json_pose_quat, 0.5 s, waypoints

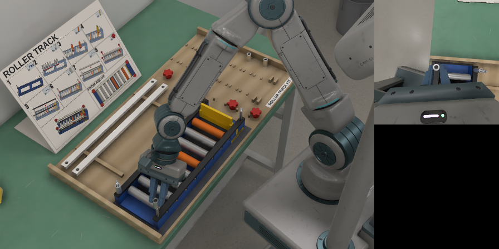R 313 380 956, -15 41 -90, 93 36 0, 15. Base. Camera -303 790 2088, 50 -42 -76, -68 -73 -4
{"arm": {"position": [0.313, 0.380, 0.956], "rotation": [0.183, -0.553, -0.803, -0.126], "gripper": 0.015}, "base": [0.000, 0.000, 0.000]}

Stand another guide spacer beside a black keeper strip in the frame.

{"arm": {"position": [0.314, 0.380, 0.908], "gripper": 0.000}}
